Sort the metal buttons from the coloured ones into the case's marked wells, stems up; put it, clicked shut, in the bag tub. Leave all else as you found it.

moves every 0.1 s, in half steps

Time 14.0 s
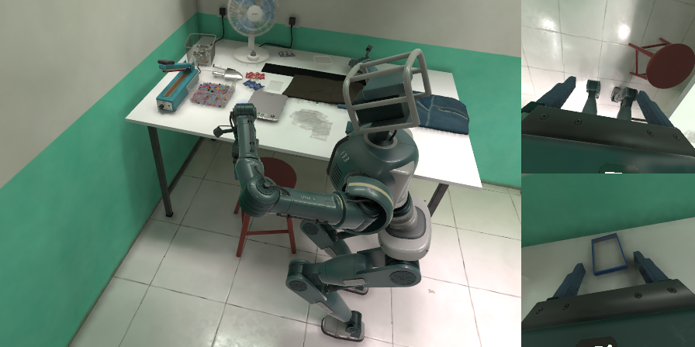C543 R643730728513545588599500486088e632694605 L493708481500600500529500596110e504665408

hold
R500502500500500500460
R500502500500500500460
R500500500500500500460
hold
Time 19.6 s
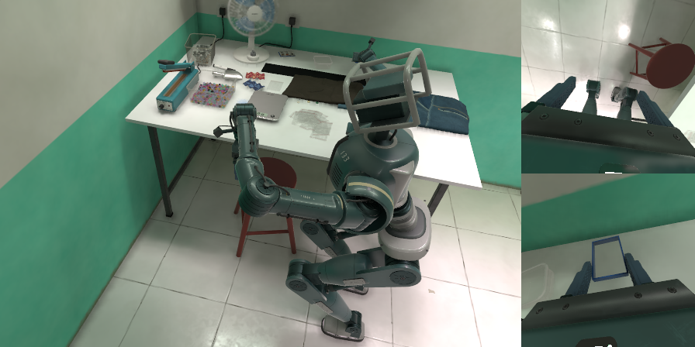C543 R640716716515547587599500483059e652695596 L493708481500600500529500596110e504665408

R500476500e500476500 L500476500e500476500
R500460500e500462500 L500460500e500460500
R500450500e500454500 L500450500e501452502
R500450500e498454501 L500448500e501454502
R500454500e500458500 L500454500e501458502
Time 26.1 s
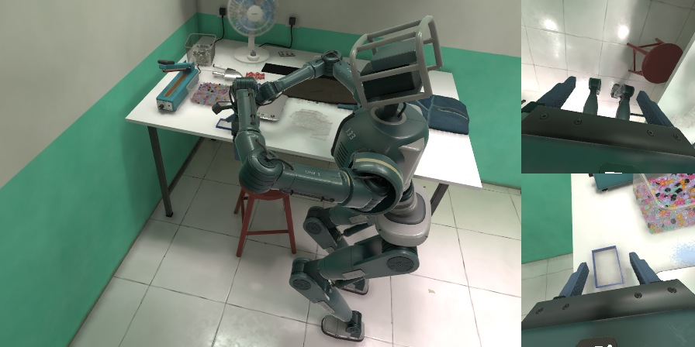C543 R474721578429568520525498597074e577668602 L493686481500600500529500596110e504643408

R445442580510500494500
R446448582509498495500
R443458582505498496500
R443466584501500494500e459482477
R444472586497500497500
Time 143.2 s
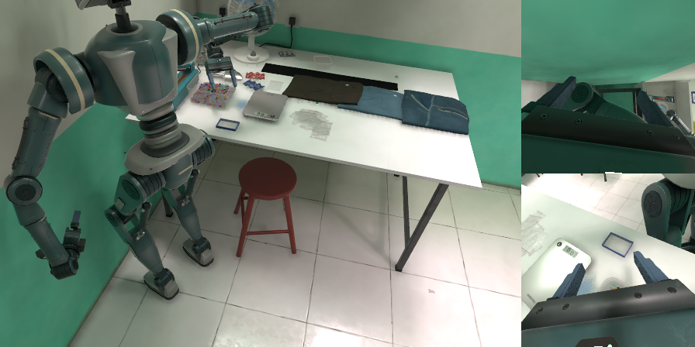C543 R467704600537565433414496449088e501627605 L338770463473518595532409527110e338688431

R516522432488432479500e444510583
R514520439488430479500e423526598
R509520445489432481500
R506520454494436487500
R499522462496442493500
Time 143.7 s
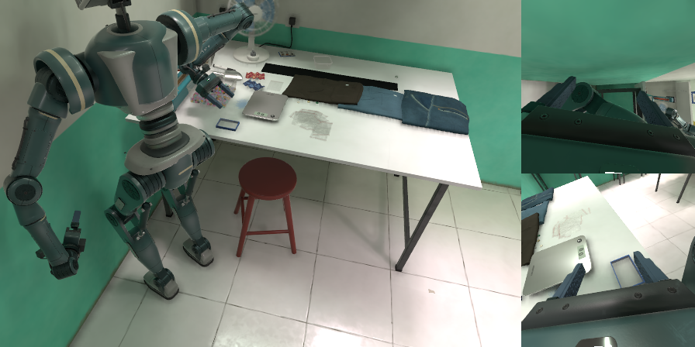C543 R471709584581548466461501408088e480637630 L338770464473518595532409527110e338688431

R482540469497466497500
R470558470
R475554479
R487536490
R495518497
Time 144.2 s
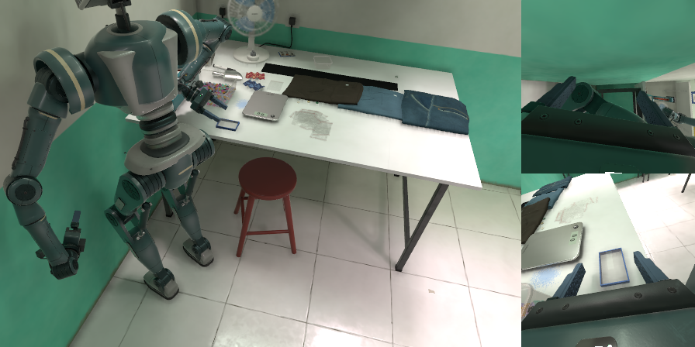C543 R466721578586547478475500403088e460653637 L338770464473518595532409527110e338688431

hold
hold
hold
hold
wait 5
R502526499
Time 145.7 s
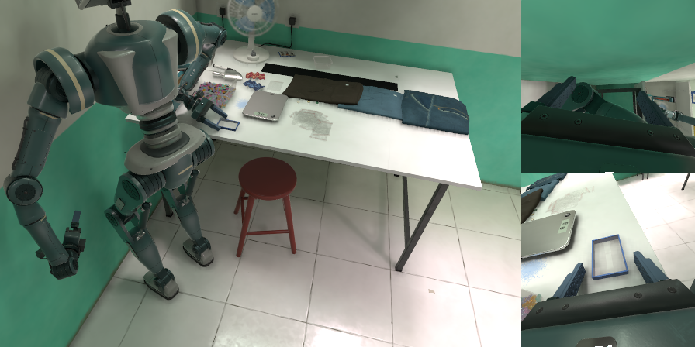C543 R466731577586547478475500403088e454659637 L338770463473518595532409527110e338688431

hold
R500500500500500500460
R500500500500500500460
R500500500500500500460
R500500500500500500460
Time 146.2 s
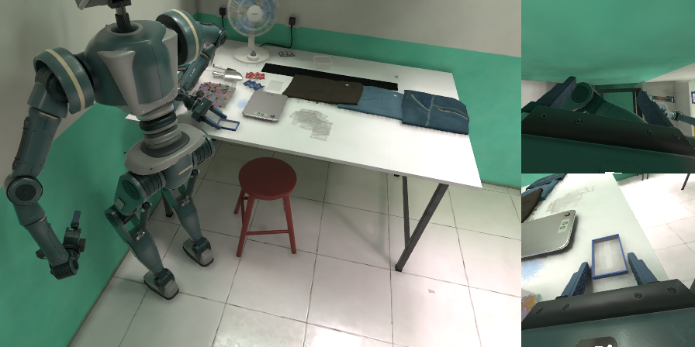C543 R466731577586547478475500403064e454659637 L338770464473518595532409527110e338688431

R500500500500500500460
R500500500500500500490
R500498500500500500490
R500490500500500500490
R500478500
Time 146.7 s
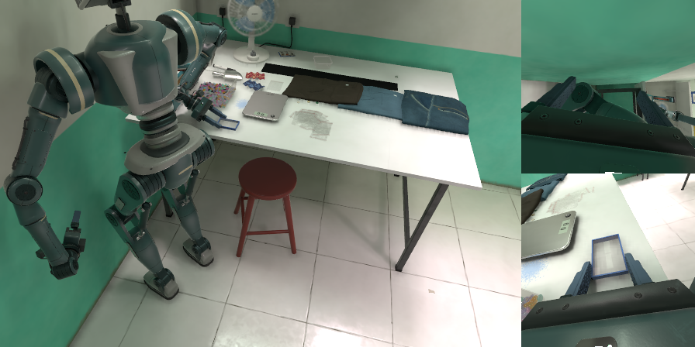C543 R466730577586547478475500403059e455658637 L338770464473518595532409527110e338688431

R500456500
R500440500
R500458500
R500484500
hold
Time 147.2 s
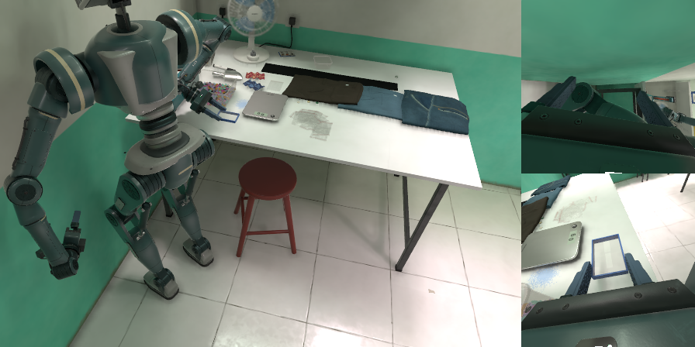C543 R466721578586547478475500403059e460653637 L338770463473518595532409527110e338688431

hold
hold
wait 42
R504486502
R508472506
R520454517
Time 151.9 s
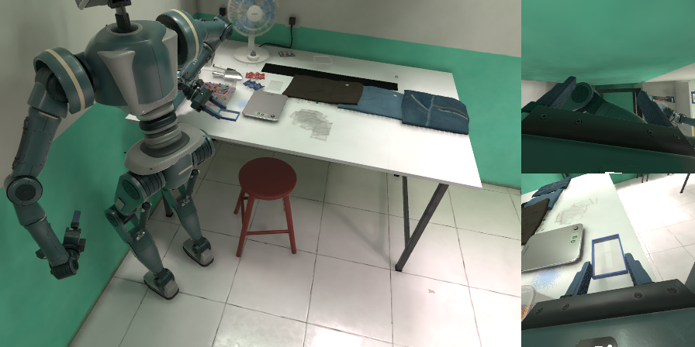C543 R467718578585547478475500403059e462651637 L338770464473518595532409527110e338688431

R532442526503506497500
R537444532510530487500
R536456537519554476500
R533464543525562477500
R530468548531558484500
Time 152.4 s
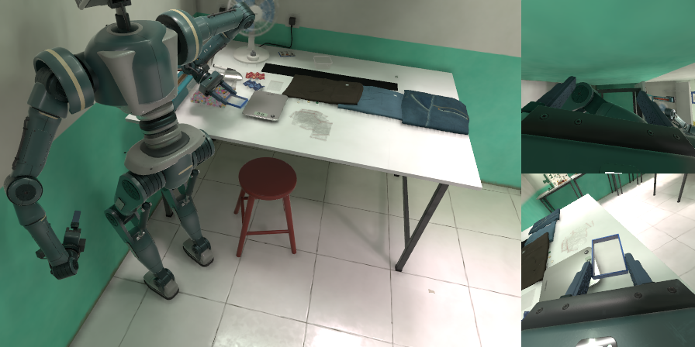C543 R475706586582541459450513414059e486632624 L338770464473518595532409527110e338688431

R528472555539552491500e565438425
R530474567547550494500e551432426
R533472577554546496500e534422432
R537472584560544497500e526428431
R535474585563542497500e525450430
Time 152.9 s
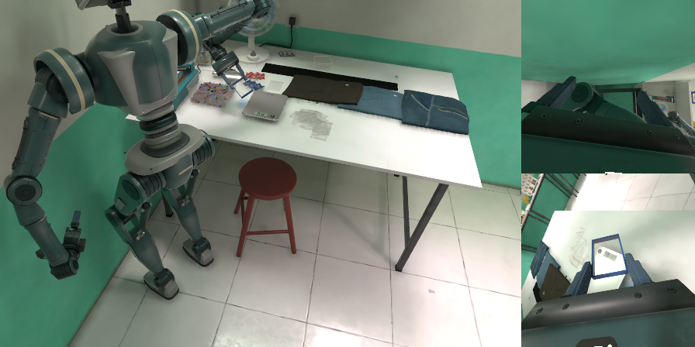C543 R483698604560558445420544459059e499614605 L338770464473518595532409527110e338688430

R534476584561538498500e524470433
R534478584558536498500e521484441
R533478587558536498500e517492449
R536478590558536498500e515498456
R537476591561536498500e512502461
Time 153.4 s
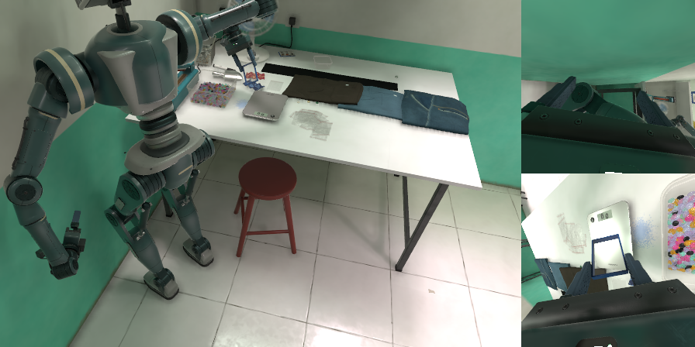C543 R493691630543585470417550523059e505609590 L338770463473518595532409527110e338688431

R538474596562538500500e511508467
R539472600564538499500e511512473
R541472599562538500500e509516479
R540472594559536502500e507518486
R541468596558536504500e506518495
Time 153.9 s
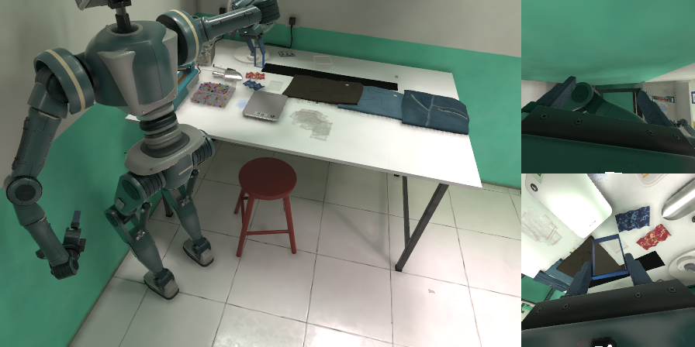C543 R503683656538592507434521572059e507613583 L338770464473518595532409527110e338688430

R543464602561536504500e505524503
R547462609565538506500e505530509
R551460611566538507500e505536512
R551460608563536510500e501534520
R549460605560534512500e497534528
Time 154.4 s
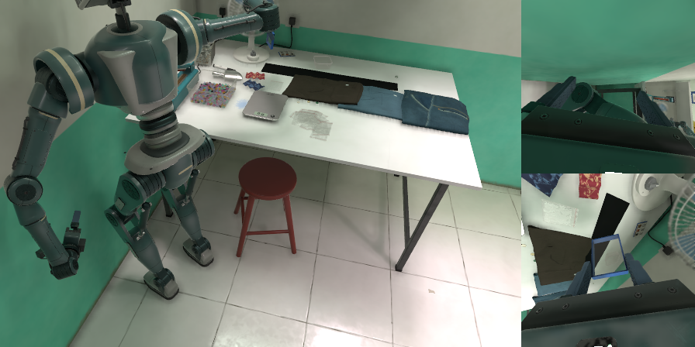C543 R517673684541580544464469588059e508620586 L338770464473518595532409526110e338688431

R548458604561532514500e496538532
R550454607564530517500e492540538
R553452607562528521500e487542547
R548456598556522521500e484540553
R529472562536514512500e487522534
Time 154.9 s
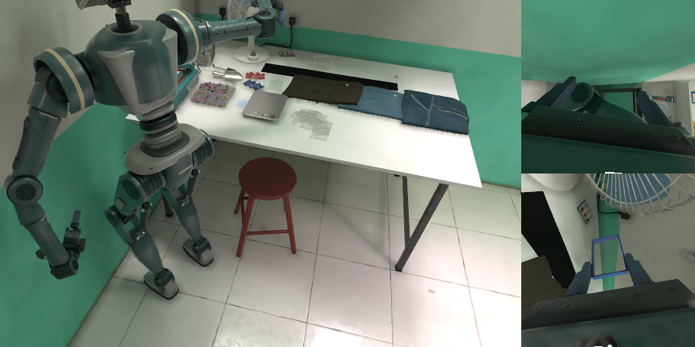C543 R530661711544556570496423563059e505631597 L338770464473518595532409526110e338688431

R508490525
hold
hold
hold
hold
hold
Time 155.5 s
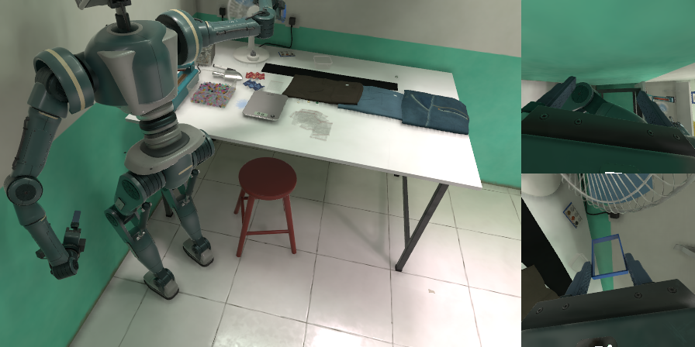C543 R531659714545552572498419559059e505632599 L338770463473518595532409527110e338688431

R500502500
R500508500e502506499 L500506500e499506498
R500516500e502518499 L500516500e499516498
R500526500e502530499 L500528500e499528498
R500538500e502538499 L500538500e500538500
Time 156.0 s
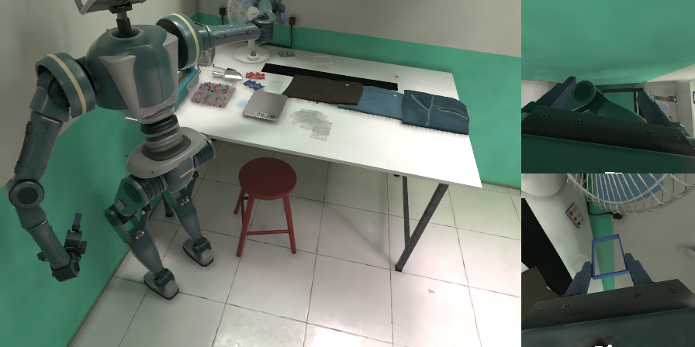C543 R531664714545552572498419559059e505635599 L338774464473518595532409527110e338692431

R500548500e502542499 L501548502e507548505
R500552500e502544499 L502554499e512554508
R500550500e502544499 L502550499e509550505
R500546500e502542499 L500546500e503544500
R500542500e502542499 L500542500e499542498
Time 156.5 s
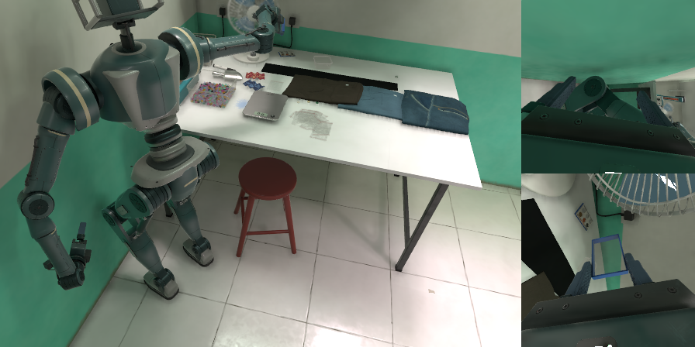C543 R531677714545552573498419559059e505647599 L338788464473518595532409526110e340705432

R500542500e502544499 L500542500e497542500
R500542500e502544499 L500542500e500542500
R500540500e502540499 L500540500e499540498
R500540500e502540499 L500542500e499540498
R500540500e502542499 L500542500e499540498
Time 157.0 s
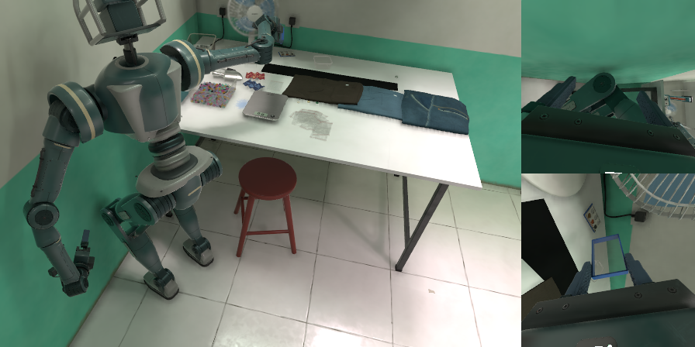C543 R531688714545552572498419559059e505658599 L338799464473518595532409527110e340716432

R500542500e502544499 L500542500e499542498
R500544500e502544499 L500542500e500542500
R500542500e502542499 L500540500e497542500
R500538500e502540499 L500540500e497540500
R500542500e502542499 L500544500e500542500
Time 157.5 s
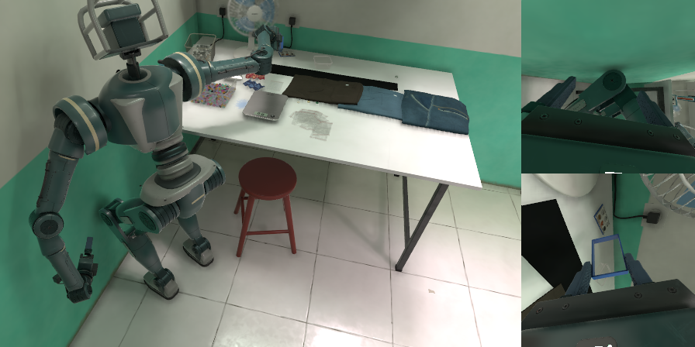C543 R531700714545552572498419559059e505669599 L338810464473518595532409527110e339728432

R500544500e502542499 L500544500e500542500
R500538500e502542499 L500538500e495538497
R500528500e502540499 L500528500e485528492
R500518500e502528499 L499518498e489518493
hold
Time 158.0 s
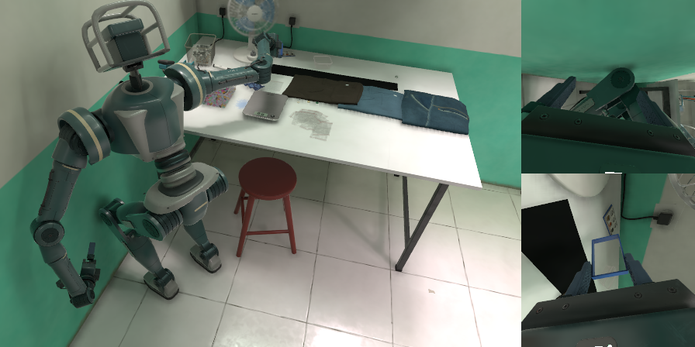C543 R531708714545552572498419559059e505680599 L338818463473518595532409527110e338736430

hold
hold
hold
hold
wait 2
Re499480498
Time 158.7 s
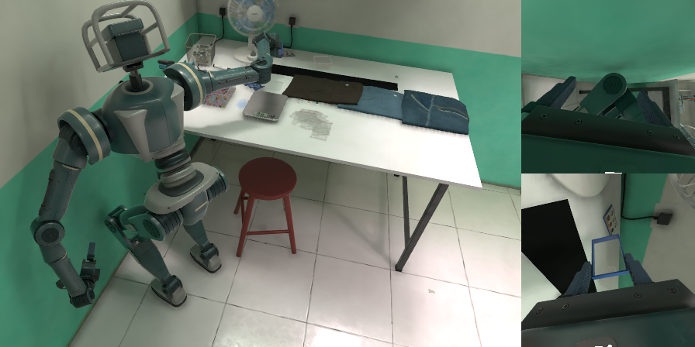C543 R531708714545552572498419559059e505680599 L338818463473518595532409527110e338737431

Re498468501
Re497464500
Re496460501
Re494462502
Re493464504
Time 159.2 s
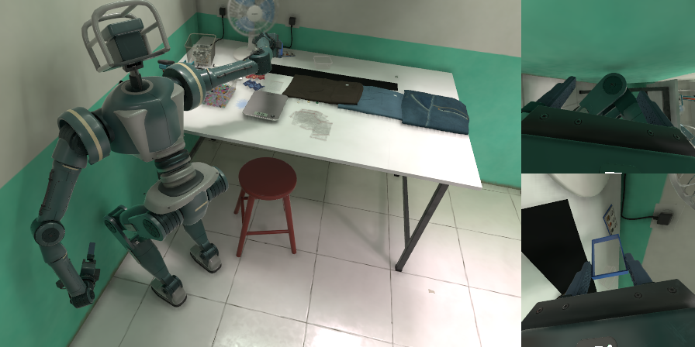C543 R531708714545552572498419559059e504670600 L338818463473518595532409526110e338737431

R500500500e490460503
Re491468505
hold
hold
hold
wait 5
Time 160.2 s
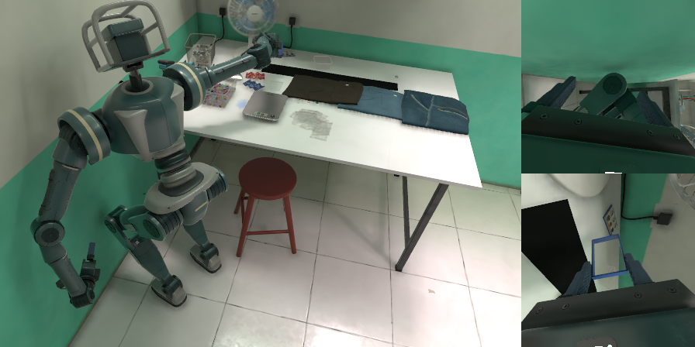C543 R531708714545552572498419559059e502664601 L338818463473518595532409527110e338737431

hold
hold
hold
hold
hold
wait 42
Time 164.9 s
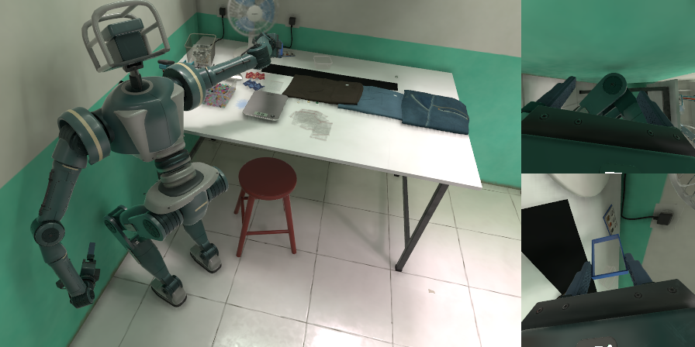C543 R531708714545552572498419559059e502664601 L338818463473518595532409527110e338737431

hold
hold
hold
hold
hold
hold
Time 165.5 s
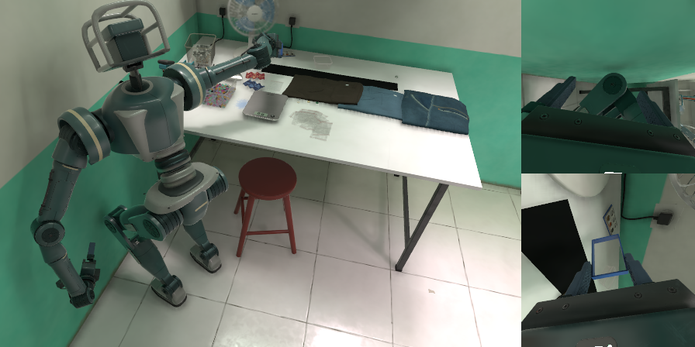C543 R531708714545552572498419559059e502664601 L338818463473518595532409527110e338737431

hold
hold
hold
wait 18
B501498500
B502493500
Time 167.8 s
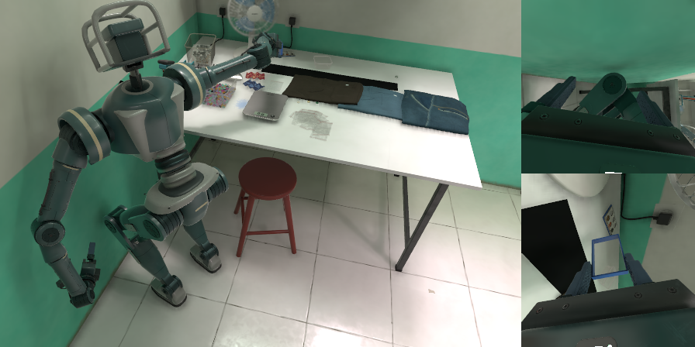C543 R531707715545552572498419559059e502664601 L338818464473518595532409526110e338737431

B504488499
B504488499
B502493500
hold
L500500500
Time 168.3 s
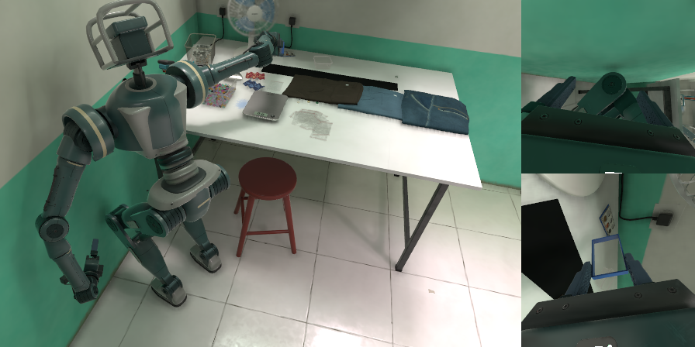C543 R533708718545552572498419559059e504664605 L339818468473518595532409526110e340737435

hold
hold
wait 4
R503510529510502499500
R508518556520506499500
R508524569523506499500
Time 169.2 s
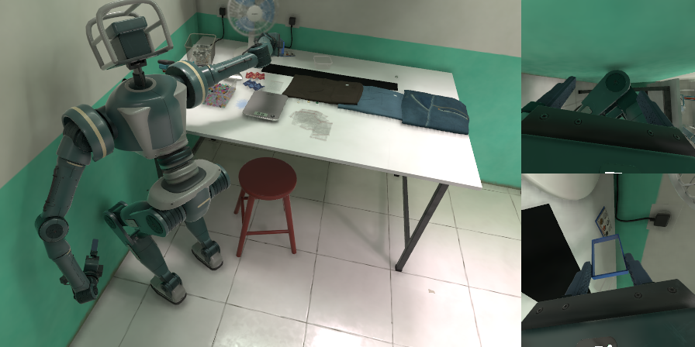C543 R534710724547547575499416554059e502668610 L339818468473518595532409527110e339737435

R510522565524506501500
R508520556521506500500
R504518546516504500500
R505518537513504500500
R506516532512504498500
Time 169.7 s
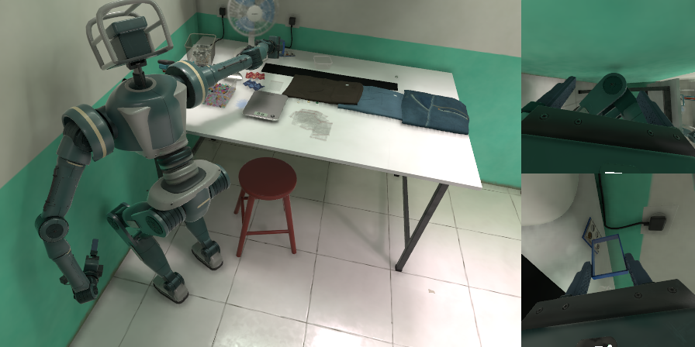C543 R536715738550534580502408539059e493677623 L339818468473518595532409526110e339737435

R504510520
hold
hold
hold
hold
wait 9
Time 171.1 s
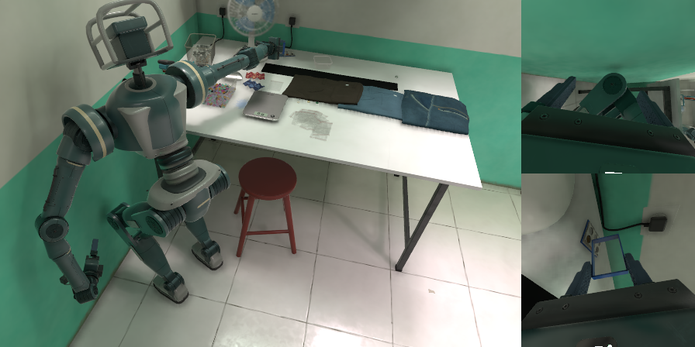C543 R536716741551532580502407536059e490679626 L339818468473518595532409527110e339737435

R499504506
R501510510498502501500
R500512513
R502510512497502500500
R501508507
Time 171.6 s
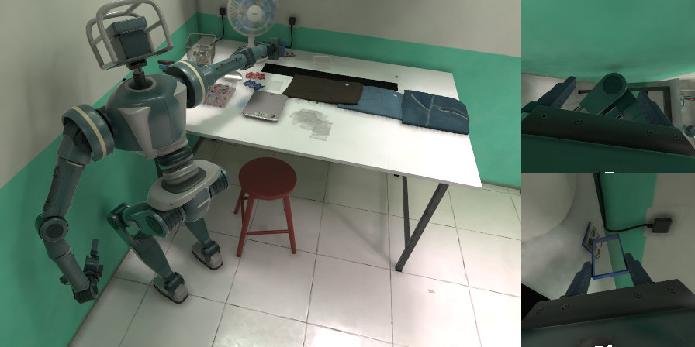C543 R537718743552533579502407537059e486681630 L339818468473518595532409526110e339737435

R500508503
R502506499
R500506500
hold
hold
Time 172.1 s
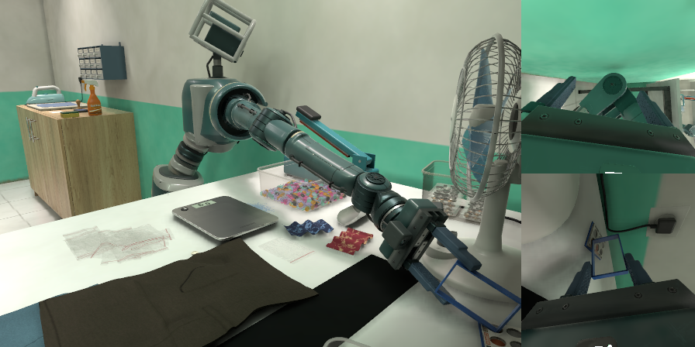C516 R574578366538533413530407478059e509539471 L451676682594518471505409459110e424594700

hold
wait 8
R501500498505500506500
R502500501508500509500
R496500507508500509500
R490500514506498508500
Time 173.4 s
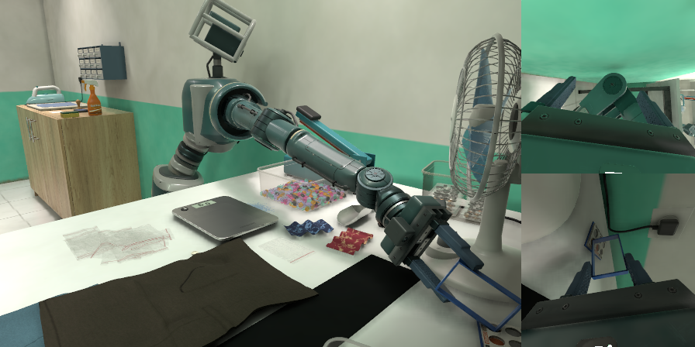C516 R574577367536537415534409475059e509539471 L451676682594518471505409459110e424594700

R484500518506498508500
R482500519506498508500
R482500519506498508500
R484500518506498508500
R490502512
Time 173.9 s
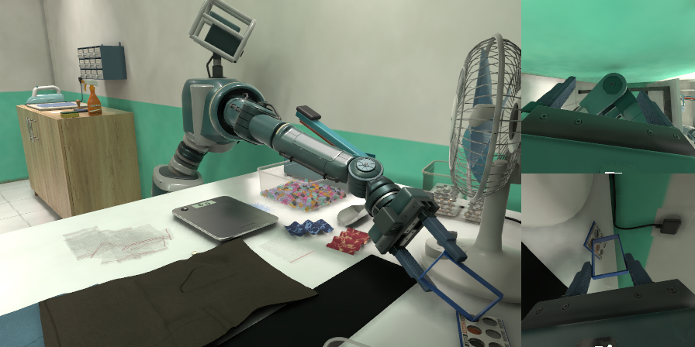C516 R570576371535543417540413472059e499535469 L451676682594518471505409459110e424594700

hold
hold
hold
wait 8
R500492500
R499484496
